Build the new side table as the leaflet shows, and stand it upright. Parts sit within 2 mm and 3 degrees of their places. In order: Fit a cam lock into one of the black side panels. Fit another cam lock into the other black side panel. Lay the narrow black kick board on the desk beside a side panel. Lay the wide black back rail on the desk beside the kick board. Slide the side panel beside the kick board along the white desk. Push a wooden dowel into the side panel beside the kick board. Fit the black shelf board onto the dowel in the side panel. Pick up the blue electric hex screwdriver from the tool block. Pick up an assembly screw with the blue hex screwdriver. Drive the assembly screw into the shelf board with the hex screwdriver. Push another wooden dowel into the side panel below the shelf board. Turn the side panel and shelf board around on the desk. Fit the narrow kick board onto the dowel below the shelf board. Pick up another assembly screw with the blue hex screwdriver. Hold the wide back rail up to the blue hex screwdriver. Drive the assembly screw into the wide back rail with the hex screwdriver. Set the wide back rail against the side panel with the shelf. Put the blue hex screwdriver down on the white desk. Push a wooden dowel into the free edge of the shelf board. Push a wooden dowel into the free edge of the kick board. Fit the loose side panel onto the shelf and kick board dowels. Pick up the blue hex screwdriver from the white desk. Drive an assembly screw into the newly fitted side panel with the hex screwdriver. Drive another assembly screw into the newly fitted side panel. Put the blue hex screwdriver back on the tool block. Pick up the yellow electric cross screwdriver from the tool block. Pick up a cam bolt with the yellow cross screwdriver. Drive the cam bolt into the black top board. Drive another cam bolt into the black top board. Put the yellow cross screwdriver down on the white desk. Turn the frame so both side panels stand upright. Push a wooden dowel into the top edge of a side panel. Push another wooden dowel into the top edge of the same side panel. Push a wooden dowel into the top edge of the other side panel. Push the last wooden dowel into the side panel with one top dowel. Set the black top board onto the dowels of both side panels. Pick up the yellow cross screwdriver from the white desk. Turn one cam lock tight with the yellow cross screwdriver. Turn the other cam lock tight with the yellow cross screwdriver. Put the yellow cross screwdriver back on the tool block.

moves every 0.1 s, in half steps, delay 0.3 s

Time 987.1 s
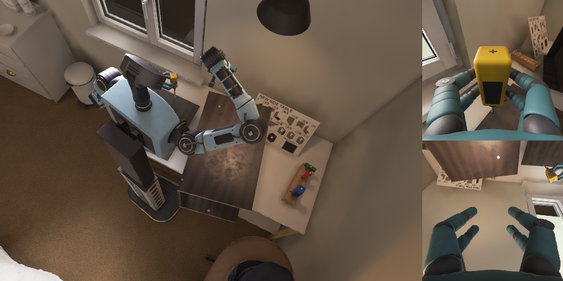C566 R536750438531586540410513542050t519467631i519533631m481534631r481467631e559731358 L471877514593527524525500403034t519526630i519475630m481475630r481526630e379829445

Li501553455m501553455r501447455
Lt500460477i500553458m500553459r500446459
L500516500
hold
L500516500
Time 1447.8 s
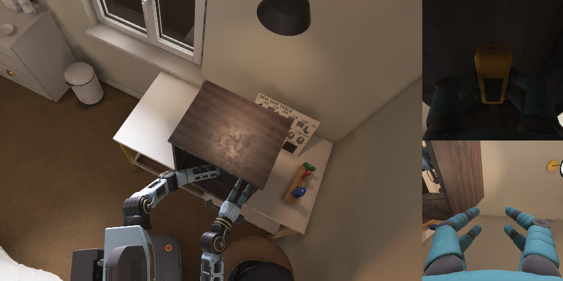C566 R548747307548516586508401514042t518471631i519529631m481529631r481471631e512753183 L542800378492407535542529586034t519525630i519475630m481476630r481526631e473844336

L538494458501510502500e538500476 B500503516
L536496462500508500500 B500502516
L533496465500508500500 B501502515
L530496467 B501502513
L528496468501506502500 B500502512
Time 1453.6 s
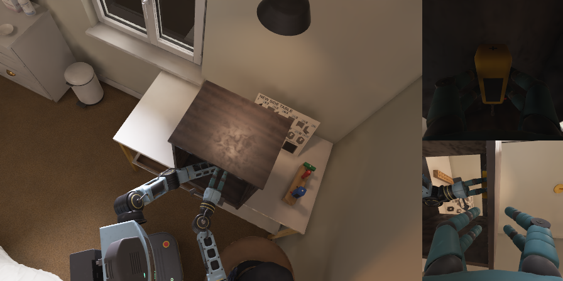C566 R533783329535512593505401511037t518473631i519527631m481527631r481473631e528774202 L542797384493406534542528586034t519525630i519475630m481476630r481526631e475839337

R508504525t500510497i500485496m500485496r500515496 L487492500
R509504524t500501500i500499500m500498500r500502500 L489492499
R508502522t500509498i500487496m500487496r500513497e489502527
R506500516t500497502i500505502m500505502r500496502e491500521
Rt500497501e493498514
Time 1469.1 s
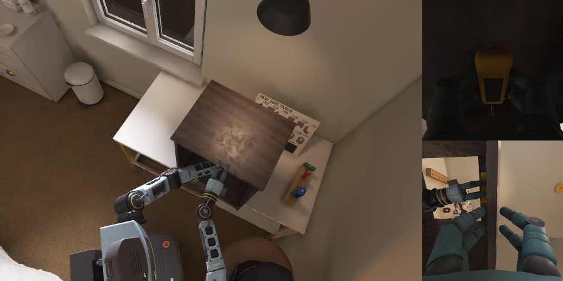C566 R536784339538510592503401509026t518480631i519521632m481521631r481479631e525778212 L545796384494406534546528584034t519526630i519475630m481476630r481526631e477838337

Rr500501500 L496494495i498553456m498552456r497445459
Li498553456m498552456r497445459
Li498553456m498552456r497445459
Li498553456m498552456r497445459
Li498553456m498552456r497445459
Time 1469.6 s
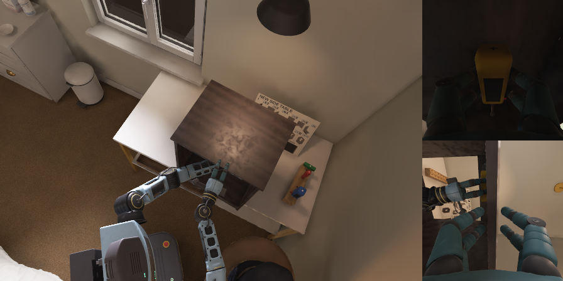C566 R536784339538510592504400509027t518479631i519521631m481522631r481479631e525778212 L544796385495406534546528584034t519526630i519475630m481476630r481526631e476838337

Li498553456m498552456r497445459
Li498553456m498552456r497445459
Li498553456m498552456r497445459
Li498553456m498552456r497445459
Li498553456m498552456r497445459
Li498553456m498552456r497445459
L495496497i498553456m498552456r497445459
L493496498i498553456m498552456r497445459
L492496499i498553456m498552456r497445459
L492496499i498553456m498552456r497445459
L492494499i498553456m498552456r497445459
L492494499i498553456m498552456r497445459
L492494499i498553456m498552456r497445459
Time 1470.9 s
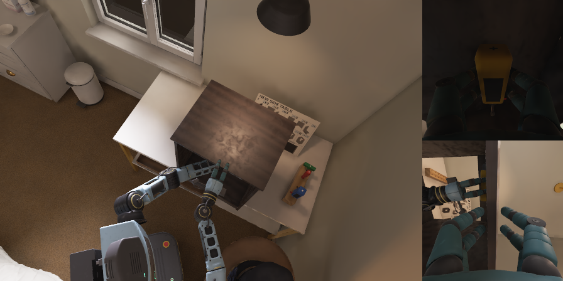C566 R536784339538510592504400509026t518479631i519521631m481521631r481479631e525778212 L543796385495406534546528584034t519526630i519475630m481476630r481526631e475838338

Li498553456m498552456r497445459
L493496498i497553456m498552456r497445459
L493496498i497553456m498552456r497445459
L493496498i497553456m497552456r497445459
L492494499i497553456m497552456r497445459
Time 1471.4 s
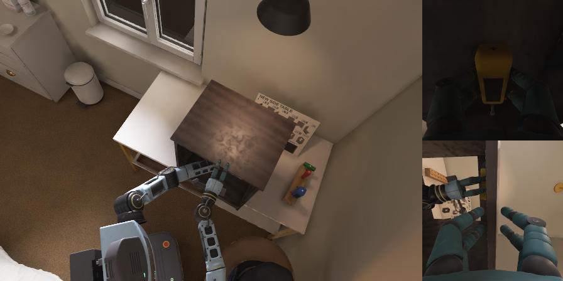C566 R536784339538510592504400509026t518479631i519521631m481521631r481479631e525778212 L542796386495406534546528584034t519526630i519475630m481476630r481526631e474839338

Lt500461480i497553456m497552456r497445459
L490494498i497553456m497552456r497445459
L496496495i497553456m497552456r497445459
Li497553456m497552456r497445459
Li497553456m497552456r497445459
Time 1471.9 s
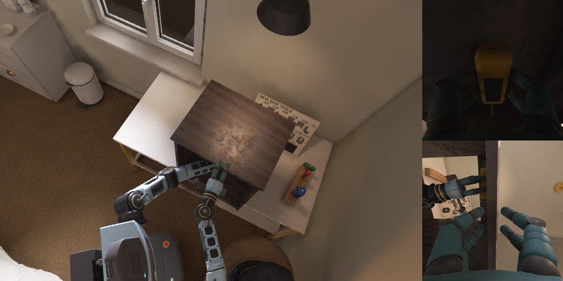C566 R536784339538510592504400509026t518479631i519521631m481521631r481479631e525778212 L542796386495406534546528584034t519526630i519475630m481476630r481526631e473839339

Li497553456m497552456r497445459
Li497553456m497552456r497445459
L495494497i497553456m497552456r497445459
Rt500505500i500495500m500496500r500506500 Li497553456m497552456r497445459
L493494498i497553456m497552456r497445459
Rt500505500i500495500m500496500r500506500 Li497553456m497552456r497445459
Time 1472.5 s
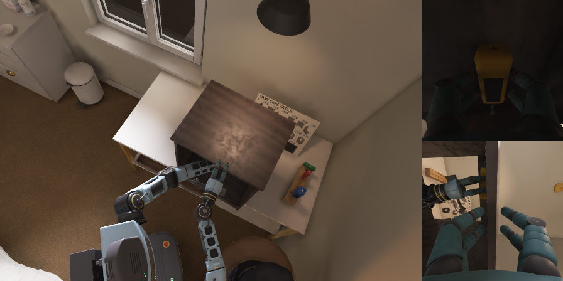C566 R536784339538510592504400509026t518479631i519521631m481521631r481479631e525778212 L542796386495406534546528584034t519526630i519475630m481476630r481526631e474839338

Rt500505500i500495500m500496500r500506500 Li497553456m497552456r497445459
Rt500505500i500495500m500496500r500506500 L493496498500500497500i497553456m497552456r497445459
Rt500505500i500495500m500496500r500501500 Li497553456m497552456r497445459
Rt501500500i500500499m500496500 Li497553456m497552456r497445459
Rt500508496i500488495m500489496r500514494 Li497553456m497552456r497445459
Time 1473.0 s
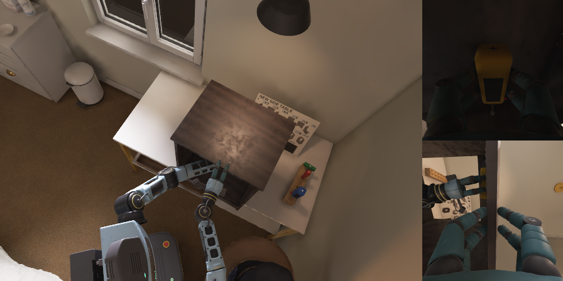C566 R536784339538510592504400509013t518485631i519515631m481516631r481486632e525778212 L542796386495406534546528584034t519526630i519475630m481476630r481526631e473839339

Rt500524486i500466479m500468480r500537477 L493494498500500500500i497553456m497552456r497445459
Rt500536475i500453459m500455460r500549456 Li497553456m497552456r497445459
Rt500537471i500451451m500452453r500550448 L495494497i497553456m497552456r497445459
Rt500537472i500452452m500453454r500549449 Li497553456m497552456r497445459
Li497553456m497552456r497445459
Li497553456m497552456r497445459
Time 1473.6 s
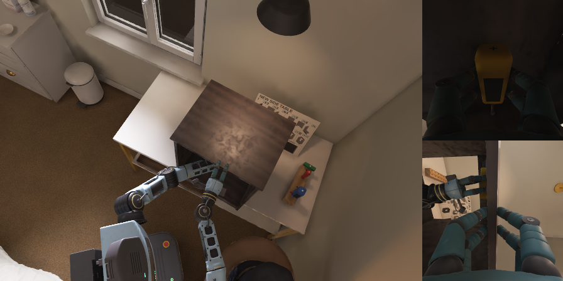C566 R536784339538510592504400509008t518488630i519512630m481512630r481488631e525778212 L542796386495406534546528584034t519526630i519475630m481476630r481526631e473839339

Li497553456m497552456r497445459
L493496498i497553456m497552456r497445459
L490496501i497553456m497552456r497445459
L487496503i497553456m497552456r497445459
L485494504i497552456m497552456r497445459
L484494506i497552456m497552456r497445459
L484494506i497552456m497552456r497445459
L484494506i497552456m497552456r497445459
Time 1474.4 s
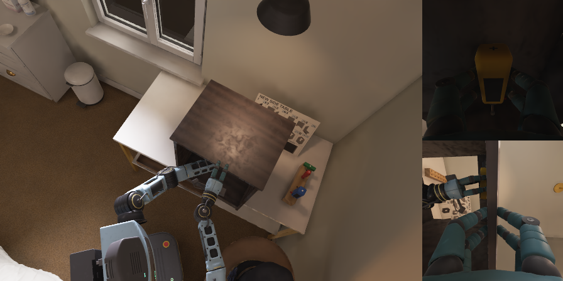C566 R536784339538509592504400509007t518488630i519512630m481512630r481489631e525779212 L541796386495406534546528584034t519526630i519475630m481476630r481526631e473839339

L485494504i497552456m497552456r497445459
L485494504i497552456m497552456r497445458
L484494506i497552456m497552456r497445458
Li497552456m497552456r497445458
L482492507t499459476i500552460m500552460r500445457
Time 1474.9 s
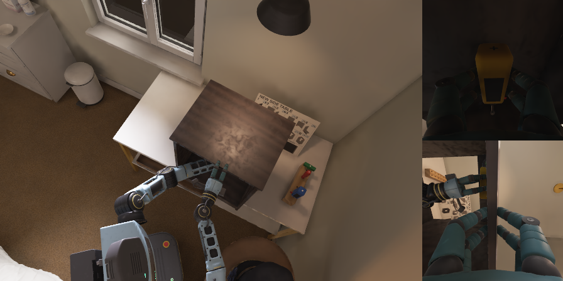C566 R535784339537509592503400509007t518488630i519512630m481512630r481489631e525779212 L541796386495406533546527584034t519526631i519476630m481476630r481526631e472840339

hold
L484492508
hold
L484492508
hold
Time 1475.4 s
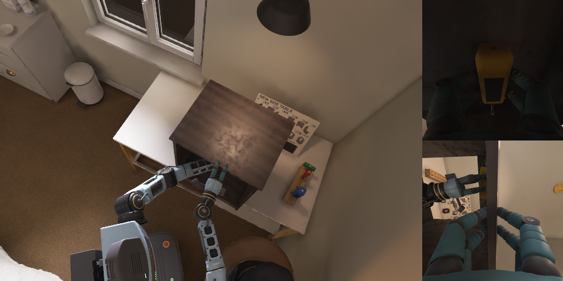C566 R535784339537509592503400509007t518488630i519512630m481512630r481489631e525779212 L540796386495405532547526584034t519526630i519476630m481476630r481526631e471840340

hold
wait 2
L485494507
hold
Rt500536473m500453453 L485494507
hold
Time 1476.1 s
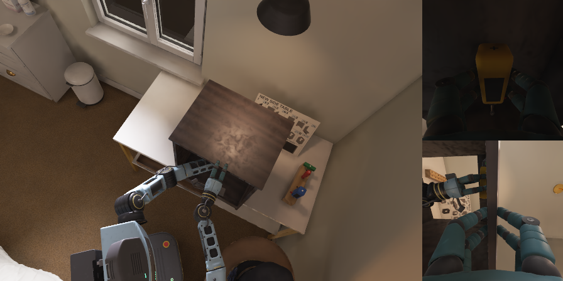C566 R535784339537509592503400509007t518488630i519512630m481512630r481489631e525779212 L539796387495405532546526585034t519526630i519476630m481476630r481526631e471840340

L484492508
hold
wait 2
L485494510
hold
hold
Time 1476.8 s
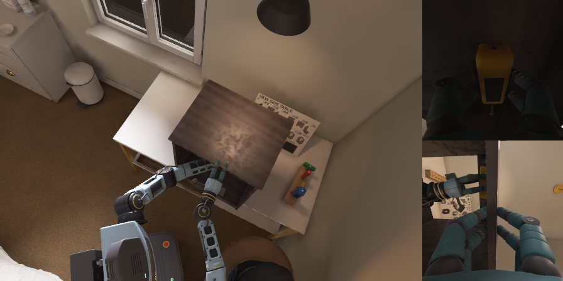C566 R535784339537509593503400509007t519488630i519512630m481512630r481489631e525779212 L539796387495405532546526585034t519526630i519476630m481476630r481526631e471840340

L484492508
hold
hold
hold
hold
L485494510
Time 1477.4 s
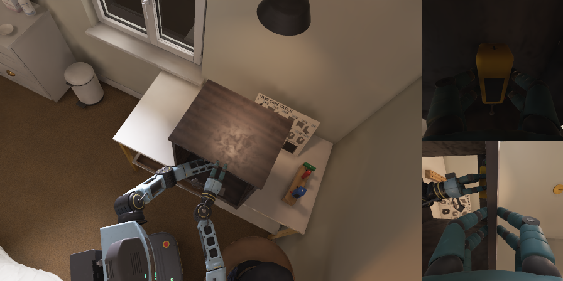C566 R534784339536509593503400509007t519488630i519512630m481512630r481489631e525779212 L539796387495405532546526585034t519526630i519476630m481476630r481526631e470840340

hold
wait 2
L486492509
hold
L486492509
hold
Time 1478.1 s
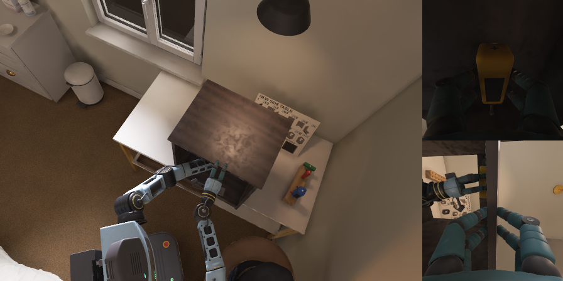C566 R534784339536509593503400509007t519488630i519512630m481512630r481489631e525779212 L538796387495405532545526585034t519526630i519476630m481476630r481526631e470840340

L485492510
hold
hold
hold
L486494512
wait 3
L485492510
hold
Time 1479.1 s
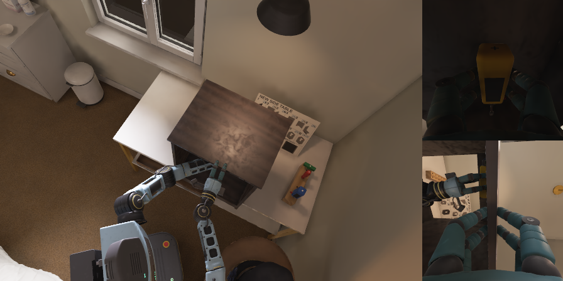C566 R534784339536509593503400509007t519488630i519512630m481512630r481489631e525779212 L538796387494405532545526585034t519526630i519476630m481475630r481526631e470840340

hold
hold
hold
hold
hold
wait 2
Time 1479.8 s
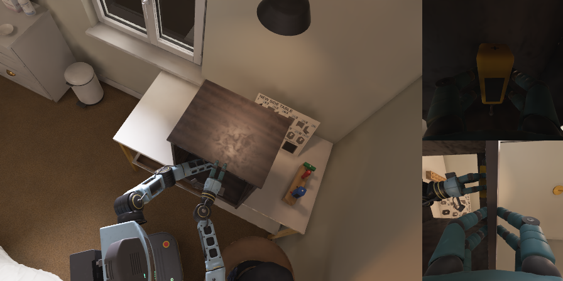C566 R534784339536509593503400509007t519488630i519512630m481512630r481489631e525779212 L537796387494405532545526586034t519526630i519476630m481475630r481526631e470840340

Rt500529481i500459467m500460468r500543465 L494494508
Rt500511495i500483492m500484492r500518492 L497494505
Rt500499500i500501500m500501500r500499500 L500494503
Rt500497500i500503500m500503500r500497500 L503494500
Rt500496500i500505500m500505500r500496499 L507494499
Rt500493500i500508500m500508500r500491499 L513496494
Rt500492500 L515496490
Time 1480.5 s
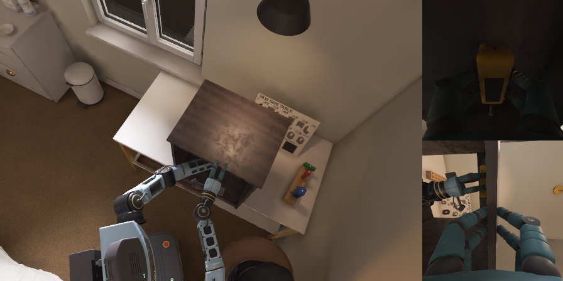C566 R534784339536509593503400509010t519487630i519513630m481513630r481487632e525779212 L537796388494405532544526586034t518526630i519476630m481475630r481526631e470840340

Rt500496501m500504501r500495500 L517496489
Ri500502501r500499500 L517494486
L510494487500504500500
hold
hold
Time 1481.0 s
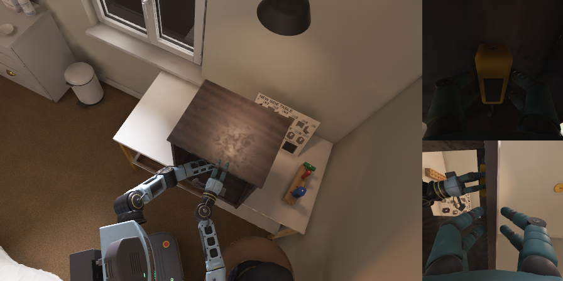C566 R536784339538510592504400509028t519478631i519521630m481521631r481478631e525778212 L540796387494406534546528585034t518526630i519475630m481475630r481526631e472839339

hold
hold
hold
hold
hold
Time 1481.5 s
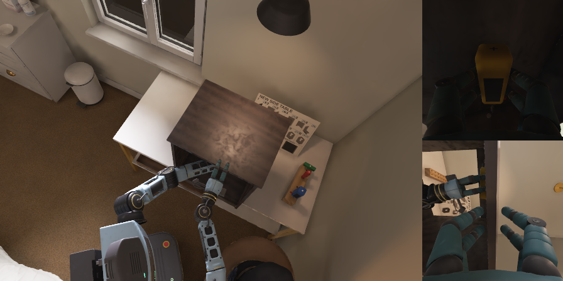C566 R536784339538510592504400509028t519478631i519522631m481522631r481478631e525778212 L542796386495406534547528584034t518526630i519475630m481475630r481526631e473839339

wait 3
L492512491498490501500
L487532485495482504500
L482556479492470506500
L477572475491464508500
L474580472489458509500
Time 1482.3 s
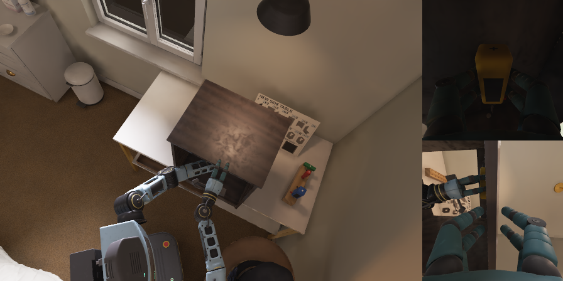C566 R536784339538510592504400509028t519478631i519522631m481522631r481478631e525778212 L541796386494406534546528584034t518526630i519475630m481475630r481526631e473839338

L474582472489458509500
L480568480489458512500
L485550489486458514500
L492536496484458516500
L492530499483458517500
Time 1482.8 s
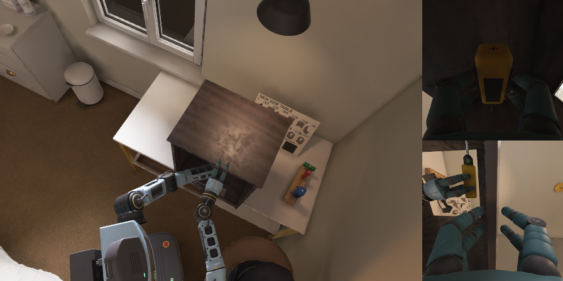C566 R536784339538510592504400509028t519478631i519522631m481522631r481478631e525778212 L538811382491408539523536591034t518526630i519475630m481475630r481526631e473844333

L496524501484460518500
L496522501484460518500
L498514504485462520500
L501510507484462521500
L504506507484464524500
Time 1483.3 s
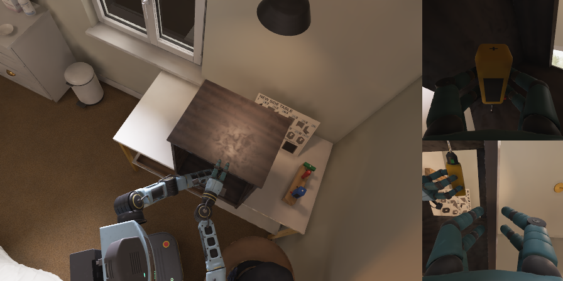C566 R536784339538510592504400509028t519478631i519522631m481522631r481478631e525778212 L536821381489411545491546588034t518526630i519475630m481475630r481526631e474846329

L505504509485464526500
L504502507486464524500
L504502507488464526500
L504500505489464527500
L505500503489466530500
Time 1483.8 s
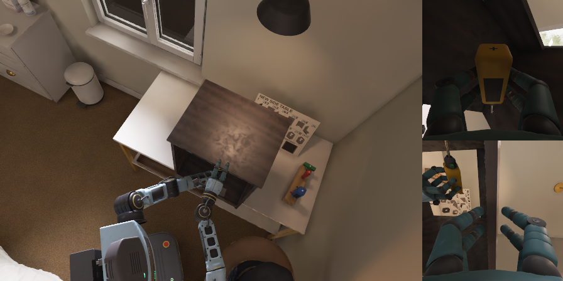C566 R536784339538510592504400509028t519478631i519522631m481522631r481478631e525778212 L537824384489415552461551576034t518526630i519475630m481475630r481526631e475846328

L505500503490466529500e504504489
L507500502490466529500
L507498499493466529500
L507496496496466532500
L506494495499466533500
